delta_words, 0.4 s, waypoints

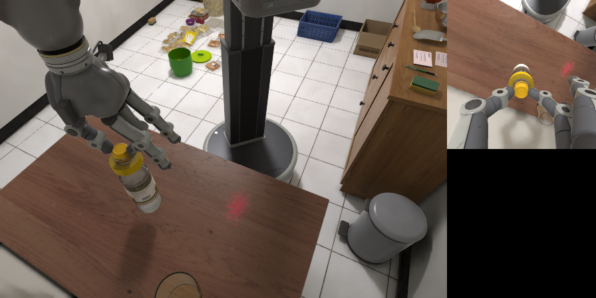R -212 371 313, 0 100 0, 99 0 -10, 26, tips 0 -26 176, 30 99 175, 0 23 178, -30 95 176. Camera 1552, -3 78 63, 100 4 0

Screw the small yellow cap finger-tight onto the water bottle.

R left 1 down 5 away 1 cw 13 close 15t500508498i500500500m500488496r500500500
